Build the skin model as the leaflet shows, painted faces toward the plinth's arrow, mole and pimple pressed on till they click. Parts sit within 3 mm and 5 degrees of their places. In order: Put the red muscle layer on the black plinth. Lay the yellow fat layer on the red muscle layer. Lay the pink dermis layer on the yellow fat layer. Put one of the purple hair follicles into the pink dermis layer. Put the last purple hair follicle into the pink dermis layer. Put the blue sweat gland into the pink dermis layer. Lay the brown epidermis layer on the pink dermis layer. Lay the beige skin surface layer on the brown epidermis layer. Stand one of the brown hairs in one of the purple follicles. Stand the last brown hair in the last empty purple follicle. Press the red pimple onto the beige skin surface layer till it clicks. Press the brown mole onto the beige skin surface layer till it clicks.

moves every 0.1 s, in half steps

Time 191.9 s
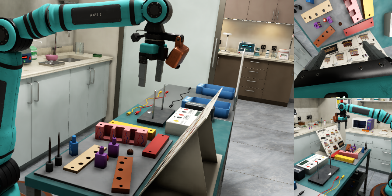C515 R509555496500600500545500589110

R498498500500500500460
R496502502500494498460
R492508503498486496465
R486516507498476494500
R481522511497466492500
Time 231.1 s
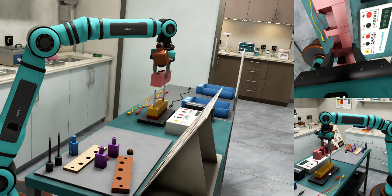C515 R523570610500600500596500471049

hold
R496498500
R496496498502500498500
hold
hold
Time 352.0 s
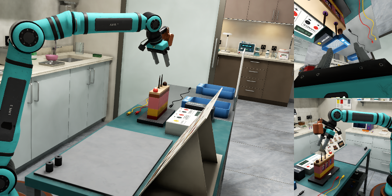C515 R524555632536587535430500571073

R405434444500516500528
R403450444500516500500
R421478453500514500500
R442500466500510500500
R469510480500506500500
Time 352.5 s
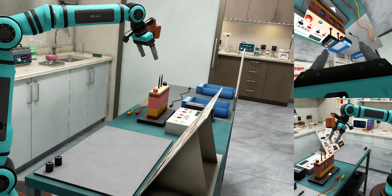C515 R507549623539586532437500578090

R485506491
hold
hold
hold
hold
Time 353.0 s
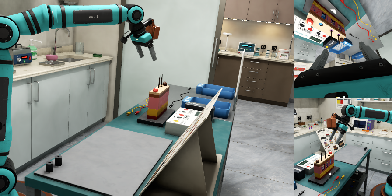C515 R507550622539586531438500578090

hold
hold
hold
hold
hold
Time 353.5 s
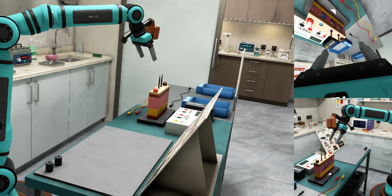C515 R507550622539586531438500578090

done
